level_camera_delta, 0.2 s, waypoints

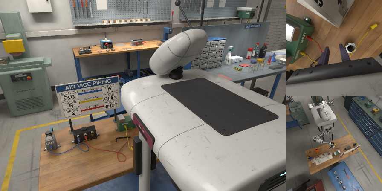R 10 778 1073, 6 99 16, 92 0 -38, 32. Base. Camera 880, 0 46 89, 100 0 0

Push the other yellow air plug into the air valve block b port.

R548511489498534501500
